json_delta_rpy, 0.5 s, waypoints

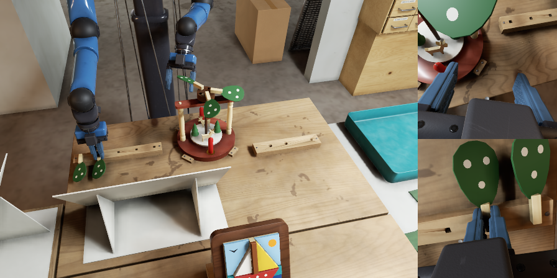R 621 -166 903, 11 1 -99, 11 -99 0, 11. L 412 127 1020, 64 -18 -74, -27 -96 0, 78. Base. Camera 1407 154 1735, -71 6 -71, 8 100 0

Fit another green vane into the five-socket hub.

{"right": {"position": {"x": -8.3, "y": 48.9, "z": 77.5}, "rotation": {"roll": 0.2, "pitch": -1.6, "yaw": 16.0}, "grip": 0.00}, "base": {"forward": 0.0, "left": 0.1, "turn_left": 0.0}}
